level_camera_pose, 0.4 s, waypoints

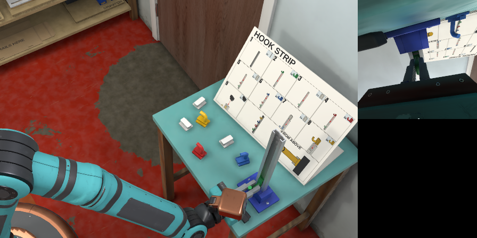R 211 1163 519, 85 -1 53, -53 0 85, 10. Camera 1243, 0 84 54, 100 0 0
R553791380585499553447500585010

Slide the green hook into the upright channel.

R553793380585499553447500585034
